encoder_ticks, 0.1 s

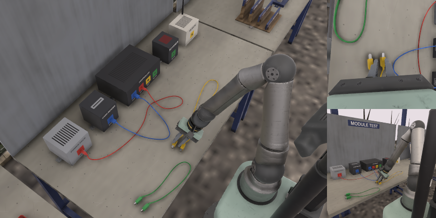R joints 57 22 48 142 57 12 -172, 421 11 26, 35 37 -86, 89 14 43, 19. Torso joints 449. Camera 73 654 1217, 34 -51 -79, -83 -56 1
2699,2297,2595,3665,2701,2186,95,19,449

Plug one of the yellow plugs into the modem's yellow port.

2701,2307,2599,3665,2703,2177,90,19,449
